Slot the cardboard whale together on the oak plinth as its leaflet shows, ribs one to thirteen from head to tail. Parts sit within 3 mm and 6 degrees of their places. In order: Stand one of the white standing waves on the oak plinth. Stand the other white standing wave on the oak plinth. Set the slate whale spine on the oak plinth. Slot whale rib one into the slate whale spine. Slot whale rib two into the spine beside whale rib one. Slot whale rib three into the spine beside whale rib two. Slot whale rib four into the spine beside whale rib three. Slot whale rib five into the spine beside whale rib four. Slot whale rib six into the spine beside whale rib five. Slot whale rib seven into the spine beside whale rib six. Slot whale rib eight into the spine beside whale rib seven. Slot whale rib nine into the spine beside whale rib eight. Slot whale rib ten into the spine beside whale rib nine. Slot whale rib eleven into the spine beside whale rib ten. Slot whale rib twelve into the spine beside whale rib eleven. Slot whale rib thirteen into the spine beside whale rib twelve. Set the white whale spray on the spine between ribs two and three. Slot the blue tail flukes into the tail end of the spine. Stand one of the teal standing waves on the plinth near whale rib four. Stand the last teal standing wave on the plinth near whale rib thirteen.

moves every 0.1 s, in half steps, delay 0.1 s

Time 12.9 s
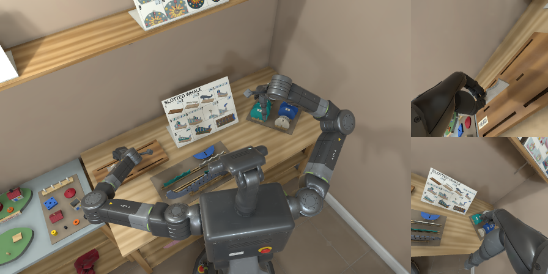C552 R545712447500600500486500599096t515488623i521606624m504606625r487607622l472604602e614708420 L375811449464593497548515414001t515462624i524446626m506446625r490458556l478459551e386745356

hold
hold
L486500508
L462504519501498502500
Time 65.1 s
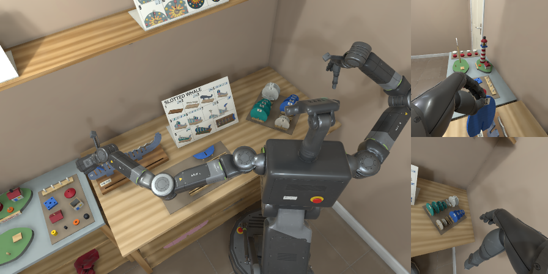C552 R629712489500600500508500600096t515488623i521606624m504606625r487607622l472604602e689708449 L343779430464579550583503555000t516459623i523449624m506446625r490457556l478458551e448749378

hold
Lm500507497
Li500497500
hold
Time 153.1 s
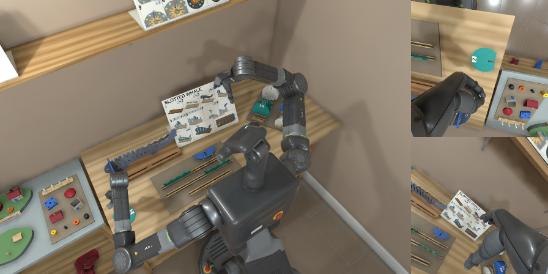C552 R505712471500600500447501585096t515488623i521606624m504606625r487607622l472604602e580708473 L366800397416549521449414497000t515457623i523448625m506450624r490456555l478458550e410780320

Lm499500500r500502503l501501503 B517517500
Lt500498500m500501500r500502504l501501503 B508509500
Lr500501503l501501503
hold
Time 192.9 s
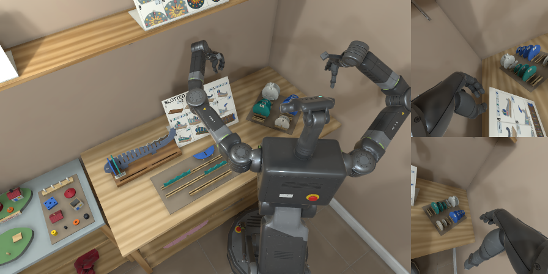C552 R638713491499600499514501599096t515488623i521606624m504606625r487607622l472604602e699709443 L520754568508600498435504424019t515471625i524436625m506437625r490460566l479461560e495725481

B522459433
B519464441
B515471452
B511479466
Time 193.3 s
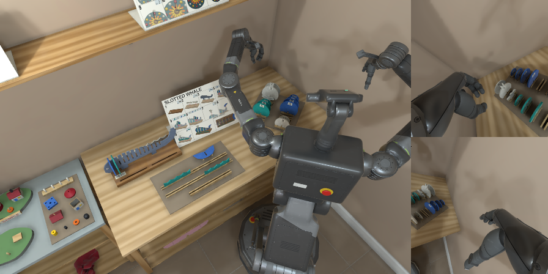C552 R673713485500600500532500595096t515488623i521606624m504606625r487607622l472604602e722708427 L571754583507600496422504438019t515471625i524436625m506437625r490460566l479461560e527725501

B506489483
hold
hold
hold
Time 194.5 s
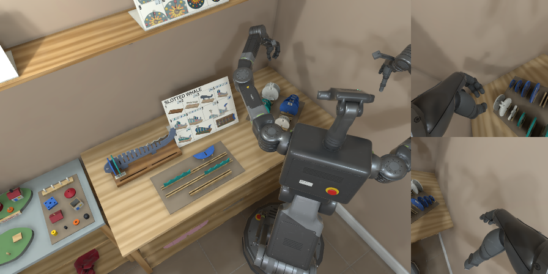C552 R680712482500600500537500593096t515488623i521606624m504606625r487607622l472604602e726709425 L583754585508600496419504441019t515471625i524436625m506437625r490460566l479461560e534726504

R504540500e502546512 L504542499e514584514
R503552501498500501500e506548504 L502554499498500501500e514594514
R502552499e507546502 L499552498e513592512
R500548496e505544502 L499546496e513586512
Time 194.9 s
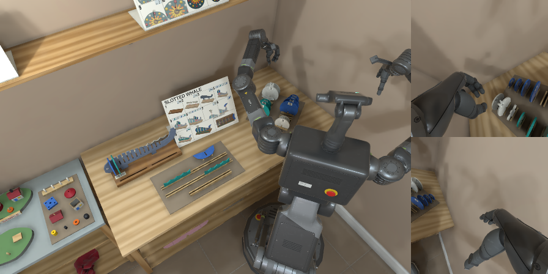C552 R680721483499600499537501593096t515488623i521606624m504606625r487607622l472604602e727718426 L583763585508600496419504441019t515471625i524436625m506437625r490460566l479461560e536743506

R500536494e504538505 L499534496e513578512
R499522492502500499500e500528506 L500518496e518564513
R500506494e499512503 L502504495e517536506
Le511510502
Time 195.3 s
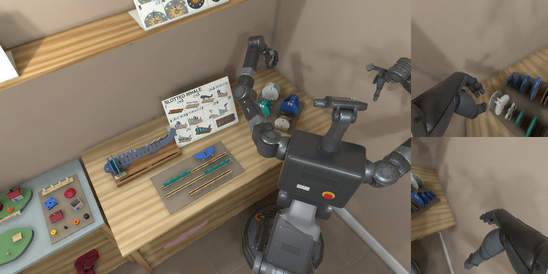C552 R680728482500600499537501593096t515488623i521606624m504606625r487607622l472604602e728724427 L583770585508600496419504441019t515471625i524436625m506437625r490460566l479461560e539756508

L500492496
hold
hold
L503514501497494497500
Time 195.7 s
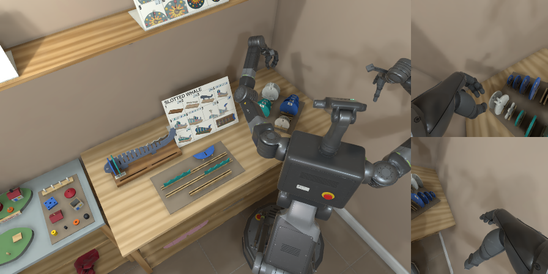C552 R680727482500600500537500593096t515488623i521606624m504606625r487607622l472604602e728724427 L583769584507600496419503441019t515471625i524436625m506437625r490460566l479461560e539755508

L502534506493486494500
L501566513485474489500
L500590517479464484500
L502614521475456480500
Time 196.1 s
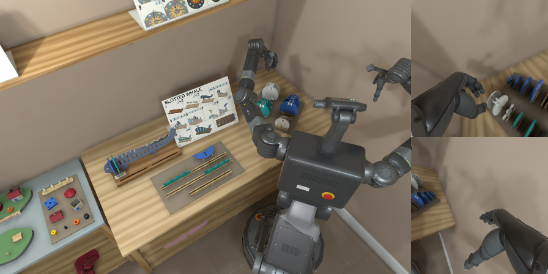C552 R680727482500600500537500593096t515488623i521606624m504606625r487607622l472604602e728724427 L583778586513599490427503432019t515471625i524436625m506437625r490460566l479461560e539762508

L502622523476454477500
L501620519481458477500
L501604513487468482500
L500570504494482490500
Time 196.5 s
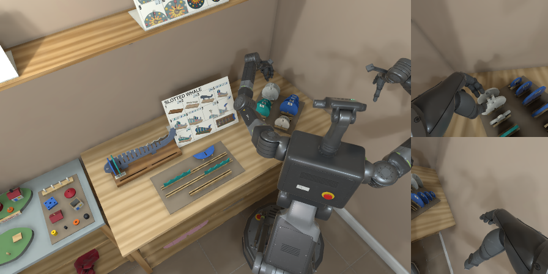C552 R680727482500600500537500593096t515488623i521606624m504606625r487607622l472604602e728724427 L584801590532593481450500413019t515471625i524436625m506437625r490460566l479461560e538774505

L500538500
L501512497
L501502497
hold
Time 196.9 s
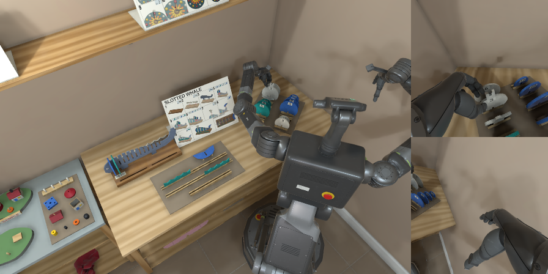C552 R680727482500600500537500593096t515488623i521606624m504606625r487607622l472604602e728724427 L585809591536591482455500411019t515471625i524436625m506437625r490460566l479461560e539777504

hold
L499512498t500494500i500504500m500505500
L499526496
L499530496t500494500i500504500m500505500
L501520497t500494500i500504500m500505500
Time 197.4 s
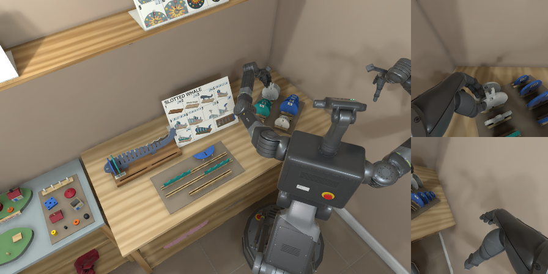C552 R680727482500600500537500593096t515488623i521606624m504606625r487607622l472604602e728724427 L584813591536592482454500411011t515466625i524440625m506441625r490460566l479461560e539779504

L501508497t500495500i500504500m500505500
Lt500495500i499504500m500505500
Lt500499499i499505500m500500499
Li500505500
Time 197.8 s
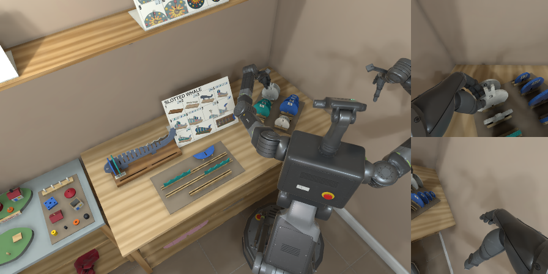C552 R680727482500600500537500593096t515488623i521606624m504606625r487607622l472604602e728724427 L584814591536592482454500411003t515463625i524444625m506444626r490460566l479461560e539779503

Lt500494499i500501500m500503499
Lt501487497i499502499m500506499r500500499l500499499
Lt502482495i498504498m500508498r500500497l501500497
L501496497t502482494i498507497m499509496l501499497
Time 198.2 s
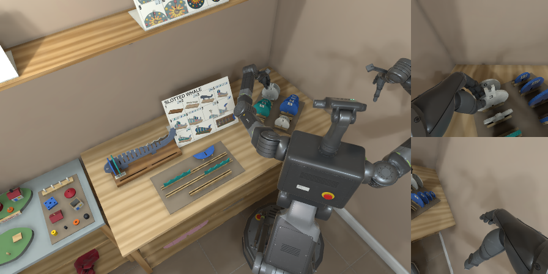C552 R680727482500600500537500593096t515488623i521606624m504606625r487607622l472604602e728724427 L584814591536592482454500411002t515461625i524444626m506444626r490460565l478461559e539779503

L501488497r500500497
L501474497r500500497l501500498
L499442496l500500498
L496410495500498500500r500500497l500500498
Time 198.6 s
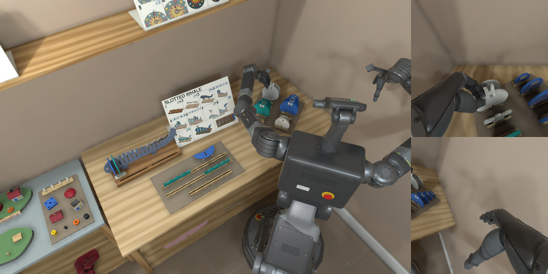C552 R680727482500600500537500593096t515488623i521606624m504606625r487607622l472604602e728724427 L584813591536592482454500411001t515461625i523444626m506445626r490460562l479460556e539779504

L490378491500496500500
L482362486500494500500t501484494r500499497l500499498
L469356475500490500500e461446500
L455364466500484500500
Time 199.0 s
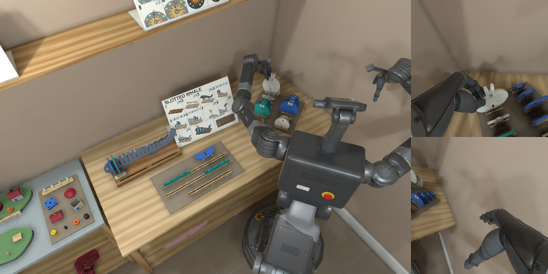C552 R680727482500600500537500593096t515488623i521606624m504606625r487607622l472604602e728724427 L582788589536592483457500410001t515461625i523444626m506445626r490460559l479460553e534769505

L437376453499478498500m500509495r499499498l500499498
L420388443499472498500
L406408433500468500500
L396426424500464500500r500498499
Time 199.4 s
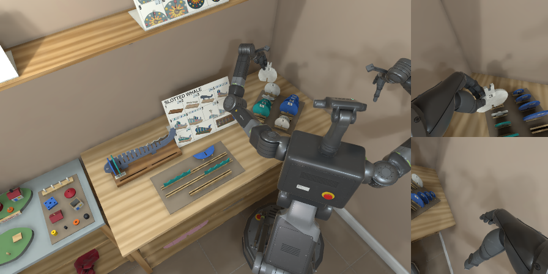C552 R680727482500600500537500593096t515488623i521606624m504606625r487607622l472604602e728724427 L569765580539591490473501404001t515461625i523444626m506445625r490459556l478459551e519764500

L387448417499460498500
L382464415499460498500
L379478414497458499500
L380488416498458501500
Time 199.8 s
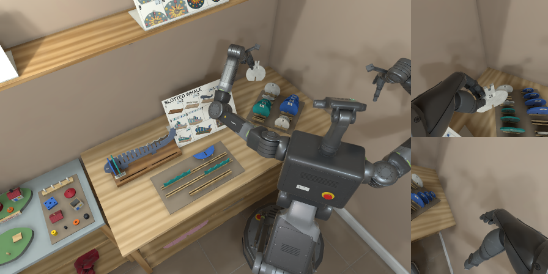C552 R680727482500600500537500593096t515488623i521606624m504606625r487607622l472604602e728724427 L549756567541591500496501400001t515461625i523444626m507445625r490457556l478459551e503764489

L399494425498464501500e398434368
L421494438500472500500
R503498497 L432494447500476500500e442374366
L424494441500474500500e465378364
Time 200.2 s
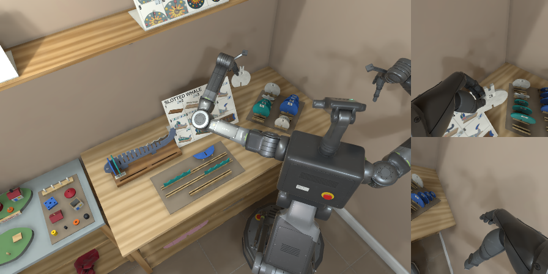C552 R680727482500600500537500593096t515488623i521606624m504606625r487607622l472604602e728724427 L527755552540591510523501403001t515461625i523444626m507445625r490457556l478459551e481745458

L402496428500466500500
L384498416500458500500
L378498412500456500500
L379498414500456500500
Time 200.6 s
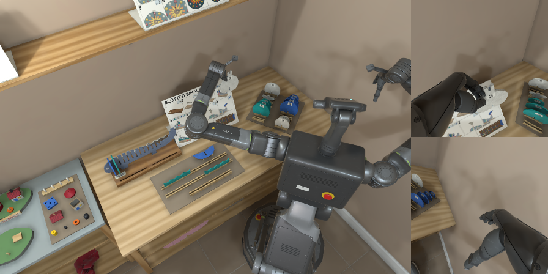C552 R680727482500600500537500593096t515488623i521606624m504606625r487607622l472604602e728724427 L507755538536591520546501411001t515461625i523444626m507445625r490457556l478459551e479728430

L379496414501456502500
L382498415499456503500
L382496415498458501500
L382496417498458501500e519500426
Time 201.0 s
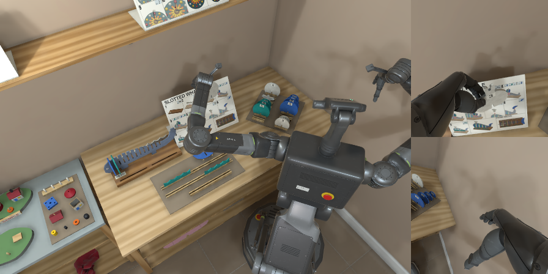C552 R680727482500600500537500593096t515488623i521606624m504606625r487607622l472604602e728724427 L483755522528591530570502429001t515461625i523444626m507445625r490457556l478459551e483724409

L382496417499458503500e511524438
L382498417499456503500e498554451
L385498418498456501500e494564462
L383498419500456500500e496560472
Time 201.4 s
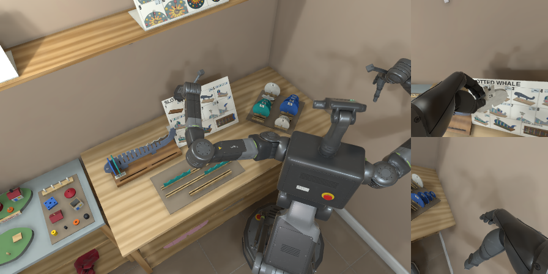C552 R680727481500600500537500593096t515488623i521606624m504606625r487607622l472604602e728724427 L459754505519591537588502452001t515461625i523444626m507445625r490457556l478459551e483732399

L383498419499456503500e497556480
L385496418499456503500e496548489
L386496420499456503500
L383496419498456501500
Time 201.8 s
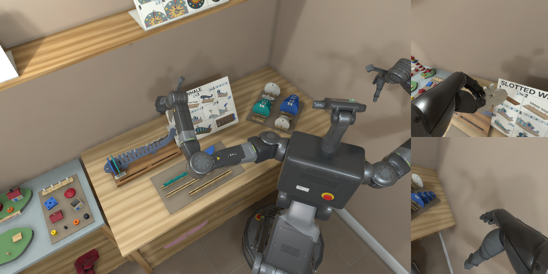C552 R680727481500600500537500593096t515488623i521606624m504606625r487607622l472604602e728724427 L438754491508591541597502476001t515461625i523444626m507445625r490457556l478459551e483740396

L383496419499456503500
L381496419499456503500
L384498420499456503500
L384502422499456503500t501485495m499510495
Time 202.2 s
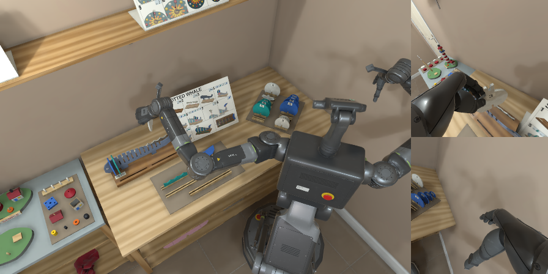C552 R680727481500600500537500593096t515488623i521606624m504606625r487607622l472604602e728724427 L414754474496591541600502505001t515461625i523444626m507445625r490457556l478459551e483739395

L384504422499456503500
L383508423499456503500
L386516426499458503500
L400532435499464503500
